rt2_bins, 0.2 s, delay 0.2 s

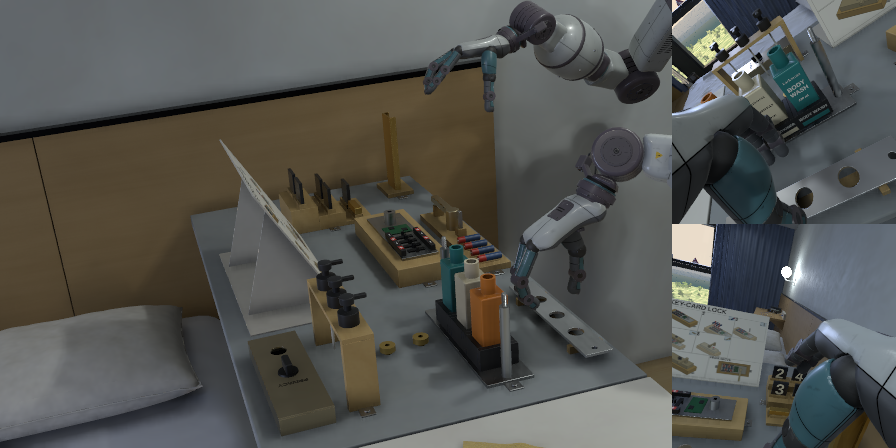R 612 -135 273, 37 40 -84, 92 0 40, 119, tips 21 -14 152, 30 130 154, 6 130 154. L 522 488 71, 0 1 -100, -93 -35 0, 66, tips 21 -15 153, 30 -101 155, 6 -101 155. Camera 758 1831 737, 8 -93 -36, -99 -5 -10

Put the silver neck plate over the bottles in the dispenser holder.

0 128 128 128 128 128 128 0 128 128 128 128 128 128 128 128 128 127 128 127 128 128 127 114 128 128 128 128 128 128 128 128 128
